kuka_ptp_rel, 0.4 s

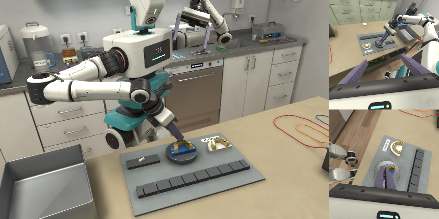R joints 115 83 -116 120 -71 60 -34, 415 -263 83, 22 48 -85, 91 -42 0, 6. L joints 89 44 -29 132 -64 89 49, 280 57 347, 20 -71 -68, -79 -53 31, 128. Torso joints 355. Camera 812 -907 594, -51 72 -46, 83 56 -4

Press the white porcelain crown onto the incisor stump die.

R: PTP_REL {A1 -1.18, A2 0.06, A3 -0.55, A4 0.15, A5 -0.80, A6 -1.39, A7 -0.36}
R: GRIP(3.2)
